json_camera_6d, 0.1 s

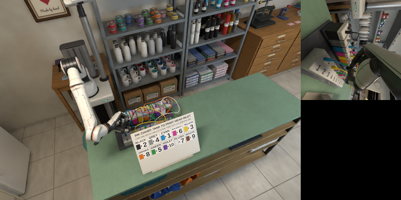R -135 178 1155, 82 28 50, -18 -70 69, 0, tips 25 53 154, 26 80 157, 9 64 89, -15 61 79, -31 60 72. Base. Camera 1960, -7 -68 -73
{"arm": {"position": [-0.135, 0.178, 1.155], "rotation": [-0.548, 0.656, 0.519, -0.184, -0.700, 0.690], "gripper": 0.000, "thumb": [0.025, 0.053, 0.154], "index": [0.026, 0.080, 0.157], "middle": [0.009, 0.064, 0.089], "ring": [-0.015, 0.061, 0.079], "little": [-0.031, 0.060, 0.072]}, "base": [0.000, 0.000, 0.000]}

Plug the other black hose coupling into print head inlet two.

{"arm": {"position": [-0.132, 0.191, 1.156], "rotation": [-0.518, 0.659, 0.546, -0.176, -0.706, 0.686], "gripper": 0.000, "thumb": [0.028, 0.074, 0.143], "index": [0.031, 0.058, 0.143], "middle": [0.009, 0.064, 0.089], "ring": [-0.015, 0.061, 0.079], "little": [-0.030, 0.059, 0.072]}, "base": [0.000, 0.000, 0.000]}
